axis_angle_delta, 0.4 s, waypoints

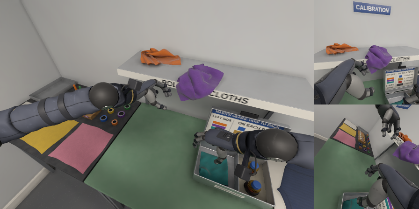R 381 -179 253, 7 6 -100, 73 67 9, 70, tips 15 4 124, 24 89 125, 7 89 125, -10 41 66, -21 39 59. L 515 -31 386, 3 -70 -71, -92 25 -28, 43, tips 15 -18 125, 24 -76 125, 6 -77 125, -10 -40 66, -22 -39 60. Head 0 43. Camera 133 0 721, 73 0 -68, 0 -100 0

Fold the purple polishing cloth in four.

right position: 0.0 0.0 0.0; gripper: 7.0; thumb: 0.0 0.0 0.0; index: 0.0 0.0 0.0; middle: 0.0 0.0 0.0; ring: 0.0 0.0 0.0; little: 0.0 0.0 0.0
left position: 1.7 2.2 -2.4; rotation: -0.86 0.50 -0.01 27.7; gripper: 4.5; thumb: 0.0 0.1 0.0; index: 0.0 -0.1 0.0; middle: 0.0 -0.1 0.0; ring: 0.0 0.0 0.1; little: 0.0 0.0 0.0
